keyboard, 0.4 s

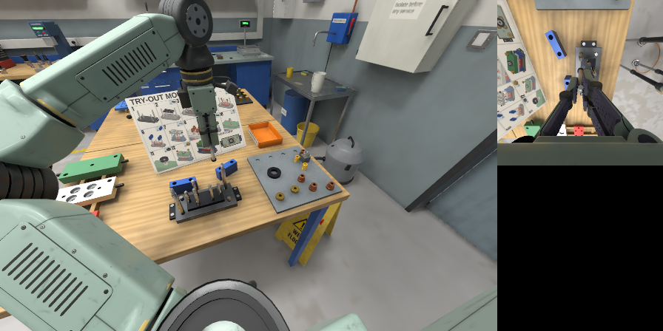R -107 255 386, 0 100 2, 34 1 -94, 7. Base. Camera 494, 0 68 74, 100 0 0

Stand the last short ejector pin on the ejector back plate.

> a19 f54 s14
